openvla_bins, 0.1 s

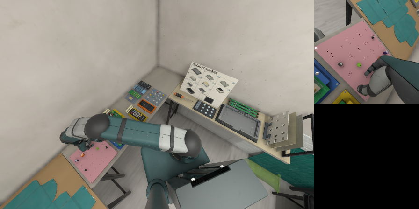R -474 282 785, 24 0 97, -46 88 11, 20, tips 15 22 125, 15 71 125, 7 44 74. Base. Camera 1684, 0 -54 -84

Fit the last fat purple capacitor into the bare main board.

118 136 123 123 129 154 53 128 128 128 128 128 128 128 128 128 128 128 128
